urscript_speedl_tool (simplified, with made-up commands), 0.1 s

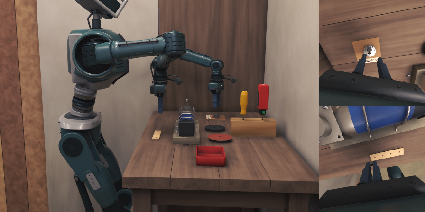R 5 343 1734, 1 100 0, -8 0 -100, 8. L 298 373 2023, 0 100 0, -45 -1 -89, 32. Base. Camera 448, 0 18 98, 100 0 0

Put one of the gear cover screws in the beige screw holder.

right: speedl(in_tool([-0.036, 0.032, 0.195, 0.00, 0.00, 0.00]), a=5)
right: rq_move(243)
left: speedl(in_tool([0.000, 0.000, 0.000, 0.00, 0.00, 0.00]), a=5)
left: rq_move(181)
set_base([0.000, 0.000, 0.00])
